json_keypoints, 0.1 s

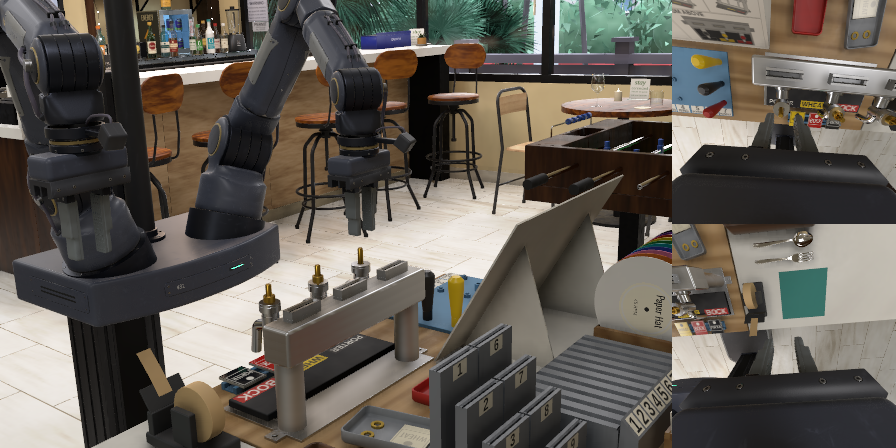R 431 -412 312, 0 0 -100, 0 -100 0, 30. L 485 64 235, 0 0 -100, 0 -100 0, 28. Base. Camera 1292 -952 579, -63 74 -25, 77 64 -4
{"right": {"points": [430.9, -411.4, 431.6, 430.5, -386.9, 311.6, 430.6, -436.5, 311.7]}, "left": {"points": [485.4, 64.5, 355.4, 485.4, 40.2, 235.4, 485.2, 88.2, 235.3]}, "base": [0.0, 0.0, 0.000]}

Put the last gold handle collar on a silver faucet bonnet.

{"right": {"points": [430.8, -411.6, 431.5, 430.5, -387.2, 311.4, 430.5, -436.8, 311.6]}, "left": {"points": [491.4, 126.7, 339.4, 491.4, 102.8, 219.3, 491.1, 150.8, 219.4]}}
